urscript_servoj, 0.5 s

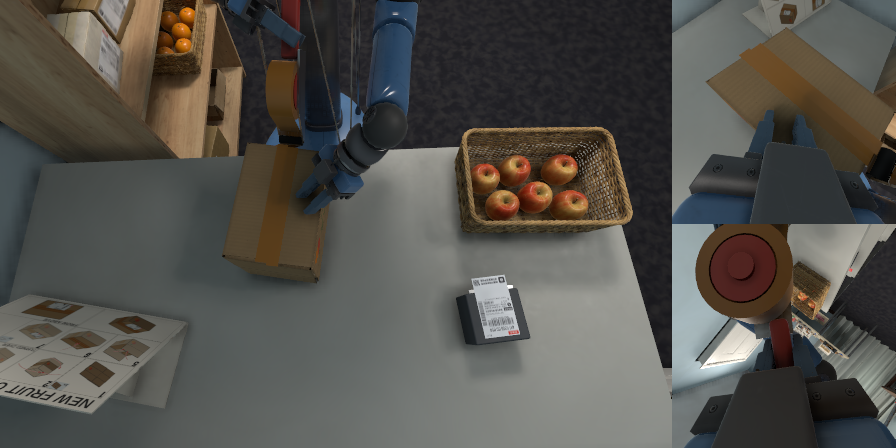R joints -23 -47 139 57 -39 64, 268 -7 338, 52 80 -31, -63 11 -77, 26. L joints -9 10 89 39 -72 -60, 559 5 212, 31 -65 -69, -90 -43 -1, 30. Torso joints 824. Base. Camera 820 75 879, -30 -2 -95, 3 100 -3
servoj([-0.4034, -0.8163, 2.4243, 0.9976, -0.6784, 1.1183]) # right
rq_move(184) # right
servoj([-0.1556, 0.1674, 1.5457, 0.6791, -1.2587, -1.0390]) # left
rq_move(175) # left
set_torso([0.824])
set_base([0.000, 0.000, 0.0000])

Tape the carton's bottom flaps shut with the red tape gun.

servoj([-0.3071, -0.7526, 2.2959, 1.1454, -0.7048, 0.8728]) # right
rq_move(254) # right
servoj([-0.1624, 0.1737, 1.5106, 0.6648, -1.2477, -1.0424]) # left
set_base([0.000, 0.000, 0.0002])
